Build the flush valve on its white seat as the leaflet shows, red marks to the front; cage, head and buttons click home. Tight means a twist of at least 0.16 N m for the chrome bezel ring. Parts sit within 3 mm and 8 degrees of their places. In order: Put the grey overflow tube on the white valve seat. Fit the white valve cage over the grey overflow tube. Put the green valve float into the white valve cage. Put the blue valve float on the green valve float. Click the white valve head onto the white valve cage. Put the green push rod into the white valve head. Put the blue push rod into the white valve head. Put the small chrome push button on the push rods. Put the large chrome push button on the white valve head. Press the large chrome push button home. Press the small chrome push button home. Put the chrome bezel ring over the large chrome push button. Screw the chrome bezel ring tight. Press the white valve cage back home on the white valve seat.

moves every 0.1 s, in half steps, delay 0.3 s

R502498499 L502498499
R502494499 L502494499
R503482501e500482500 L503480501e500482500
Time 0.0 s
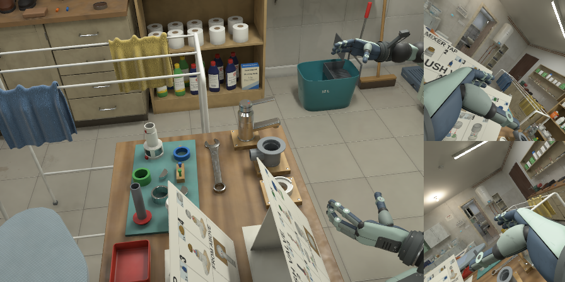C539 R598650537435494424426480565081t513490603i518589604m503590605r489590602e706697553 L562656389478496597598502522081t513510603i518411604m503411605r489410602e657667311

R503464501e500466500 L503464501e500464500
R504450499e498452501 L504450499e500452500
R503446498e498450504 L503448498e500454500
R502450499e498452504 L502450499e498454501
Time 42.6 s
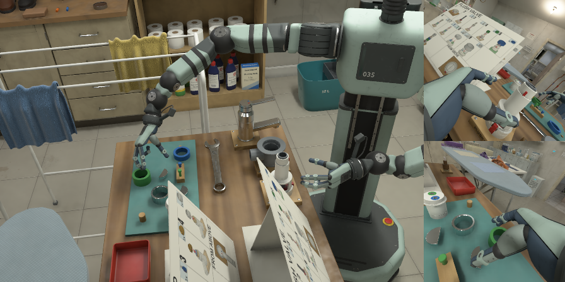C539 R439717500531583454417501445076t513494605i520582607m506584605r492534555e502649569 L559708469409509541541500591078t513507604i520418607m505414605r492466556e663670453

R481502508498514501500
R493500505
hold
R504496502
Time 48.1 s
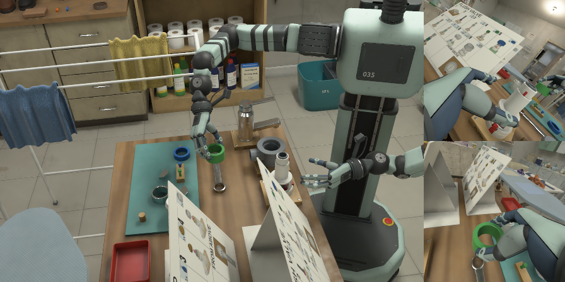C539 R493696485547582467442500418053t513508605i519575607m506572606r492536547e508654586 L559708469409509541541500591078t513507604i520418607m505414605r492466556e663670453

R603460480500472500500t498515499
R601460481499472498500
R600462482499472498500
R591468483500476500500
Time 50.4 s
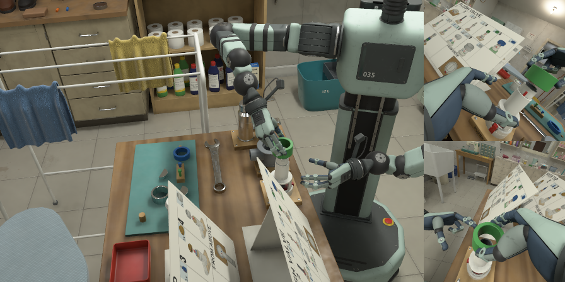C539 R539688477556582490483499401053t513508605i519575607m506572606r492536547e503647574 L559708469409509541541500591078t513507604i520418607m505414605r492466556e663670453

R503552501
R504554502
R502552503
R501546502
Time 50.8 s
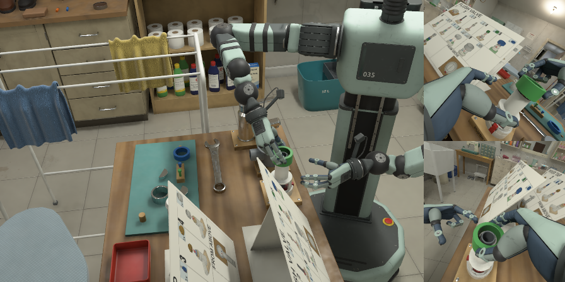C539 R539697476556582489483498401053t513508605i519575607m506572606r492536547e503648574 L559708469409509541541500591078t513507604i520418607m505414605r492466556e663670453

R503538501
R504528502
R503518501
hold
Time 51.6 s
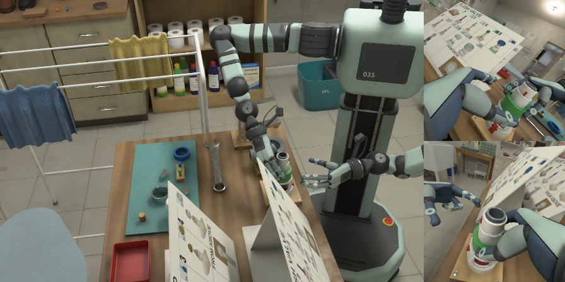C539 R539711476556582489483498401053t513508605i519575607m506572606r492536547e502648571 L559708469409509541541500591078t513507604i520418607m505414605r492466556e663670453

Rt500504500m500496500
R503498501t501500500m500501500
Rt500499500i500501500
Ri500502500m500501500
Rt500499500i500502500
Rt500497500i500503500m500503500
Rt500491500i500506499m500508500r500499502
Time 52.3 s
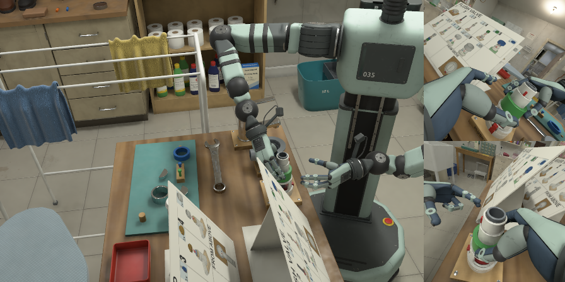C539 R539711476556582489483498401056t513506605i519576607m506574606r492536547e502648571 L559708469409509541541500591078t513507604i520418607m505414605r492466556e663670453

Rt499490500i500508498m500509500r500499504
Ri500507498r500498505
Ri500506498r500499505
Rr500500504
Rr500500503
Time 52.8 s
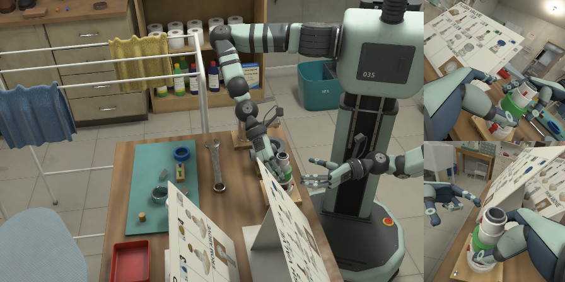C539 R539711476556582489483498401071t513498605i519583606m506581606r492535549e502648571 L559708469409509541541500591078t513507604i520418607m505414605r492466556e663670453

Rm499500499
Ri501502500
R501496502i501501500
R497488502i500499500
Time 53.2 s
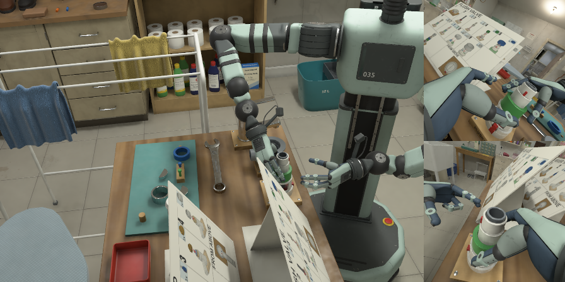C539 R539711476556582489483498401077t512495605i519586605m506583606r492534555e502648571 L559708469409509541541500591078t513507604i520418607m505414605r492466556e663670453

R492476503i500498500
R482456505i500498500
R471438511i500498500
R450432520
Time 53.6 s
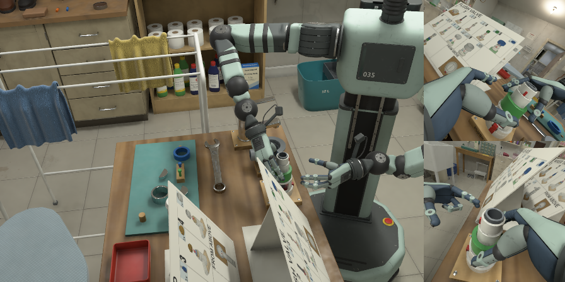C539 R539711476556582489483498401078t512495605i520587605m505583605r492534555e502648571 L559708469409509541541500591078t513507604i520418607m505414605r492466556e663670453

R432440532501500502500
R420470546501498504500
R414498555502498506500
R410514560
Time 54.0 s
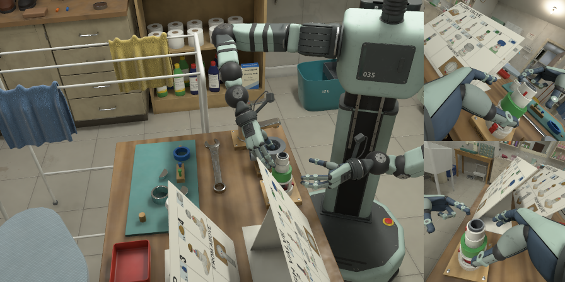C539 R530698479556582489483498401076t512495605i520584605m505583605r492534555e504650577 L559708469409509541541500591078t513507604i520418607m505414605r492466556e663670453

R410516560503498505500
R410516560502498506500
R413516561502498506500
R413516561502498506500
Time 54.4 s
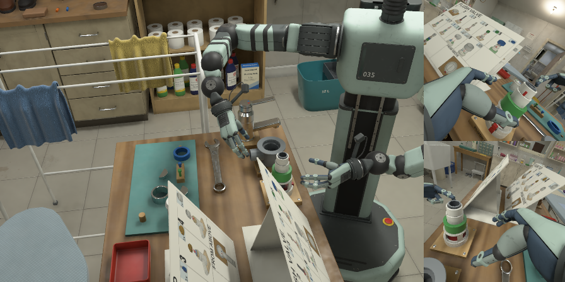C539 R512698491553584490484498401076t512495605i520584605m505583605r492534555e507653584 L559708469409509541541500591078t513507604i520418607m505414605r492466556e663670453

R410516560502498506500
R410516560502498506500
R412516559503498505500
R413516558503498505500
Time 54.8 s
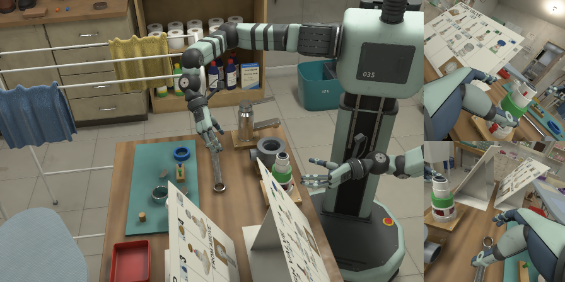C539 R492701503550586491485499401076t512495605i520584605m505583605r492534555e508653586 L559708469409509541541500591078t513507604i520418607m505414605r492466556e663670453

R417520555502498506500
R428530550
R438542543501500504500
R441548538502500506500
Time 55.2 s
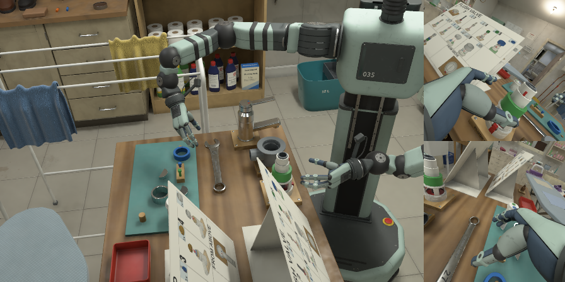C539 R473705515548588493487499401076t512495605i520584605m505583605r492534555e505648579 L559708469409509541541500591078t513507604i520418607m505414605r492466556e663670453

R448554534502500506500
R463550528
R480540521501500502500
R492524513
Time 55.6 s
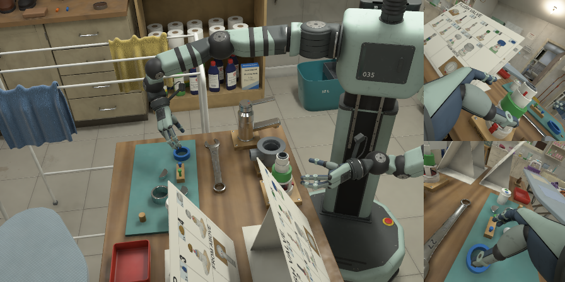C539 R460715524545589494487499401076t512495605i520584605m505583605r492534555e500648559 L559708469409509541541500591078t513507604i520418607m505414605r492466556e663670453

hold
R503500501
hold
hold
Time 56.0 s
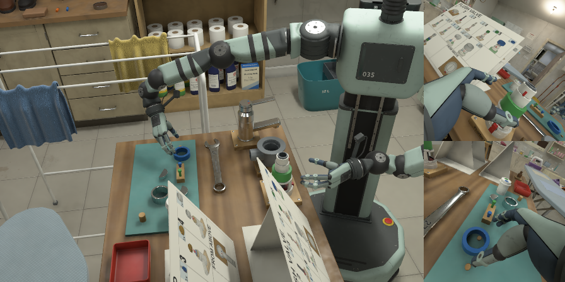C539 R455722527544590495488500401076t512495605i520584605m505583605r492534555e501655556 L559708469409509541541500591078t513507604i520418607m505414605r492466556e663670453

hold
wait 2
R506494501
hold
hold
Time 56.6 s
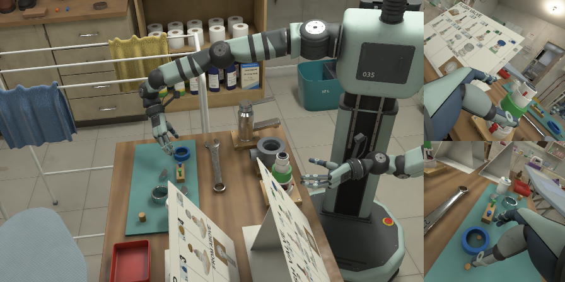C539 R455723527544590494488500401076t512495605i520584605m505583605r492534555e501655556 L559708469409509541541500591078t513507604i520418607m505414605r492466556e663670453

R504498502
hold
R509504499
R514514500t500501500i500499500m500498500
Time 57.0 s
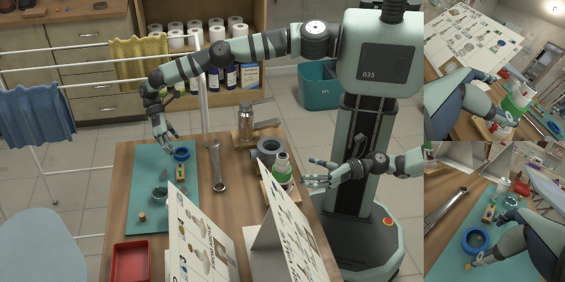C539 R455722527544590494488500401076t512495605i520584605m505583605r492534555e501655556 L559708469409509541541500591078t513507604i520418607m505414605r492466556e663670453

R522528500t500504500i500495500m500495500
R526538499t500504500i500495500m500494500
R522534497t500504500i500495500m500494500
R516526499t500504500i500495500m500495500
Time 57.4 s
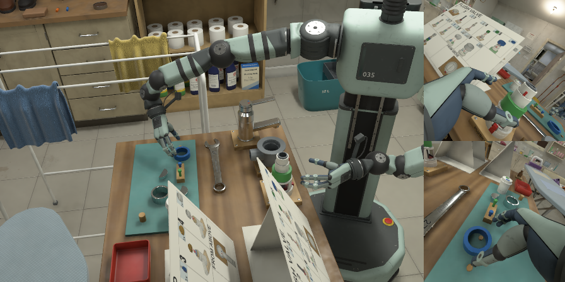C539 R457725527544590494488500401074t512496605i520583605m505582605r492534555e501655557 L559708469409509541541500591078t513507604i520418607m505414605r492466556e663670453

R512514499t500504500i500495500m500495500
Rt500504500i500495500m500495500
Rt500504500i500495500m500495500
Rt500504500i500495500m500495500
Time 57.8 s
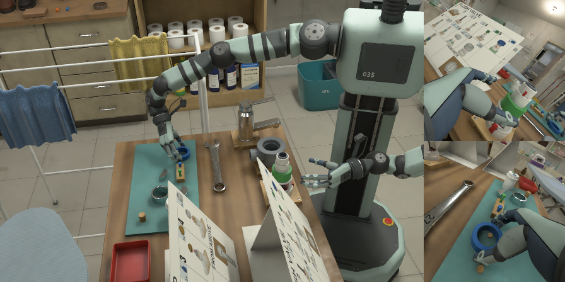C539 R460732526544590495488500401062t513501605i520576605m505575605r492534555e501658560 L559708469409509541541500591078t513507604i520418607m505414605r492466556e663670453

Rt500499500i500499500m500498500
Rt500505500i500498500m500498500
Rt501513500i500495500m500496500r500500498
Rt501520499i499492500m500493499
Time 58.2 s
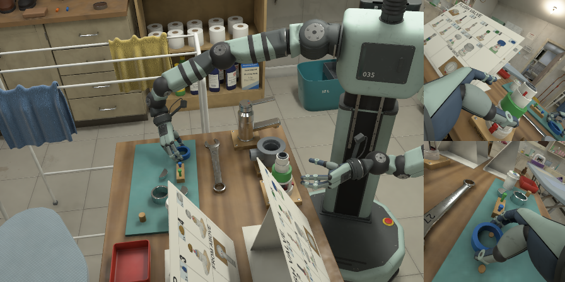C539 R460732526544590494487500401055t513503605i520571605m505570605r492534555e502658560 L559708469409509541541500591078t513507604i520418607m505414605r492466556e663670453

R506496501t501518499r500500497
R504488499t501518498i499490499m500491498
R506476501r500500498
R514458495r500500498
R528442488r500500498e504448558
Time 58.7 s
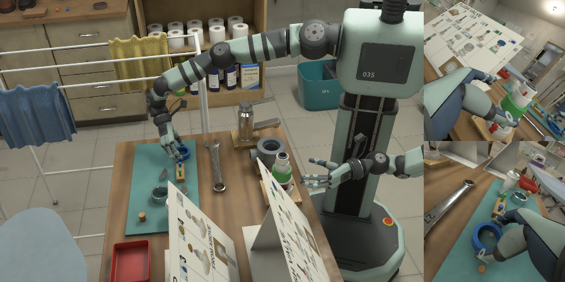C539 R460732526544590494488500401052t513506605i520571606m505570605r492534553e502658560 L559708469409509541541500591078t513507604i520418607m505414605r492466556e663670453

R546442478
R558454472t500518499r500500498
R567462463
R573462454
